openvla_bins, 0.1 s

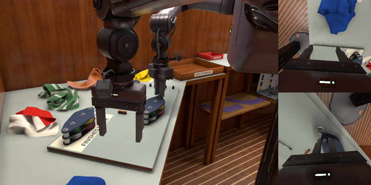R 87 3 894, 0 93 37, 55 31 -77, 22. L -44 95 490, 0 93 37, -96 -11 26, 79. Base. Camera 416, 0 -93 -37

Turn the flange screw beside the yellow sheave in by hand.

128 128 128 128 85 111 52 128 128 128 128 128 128 184 128 128 128
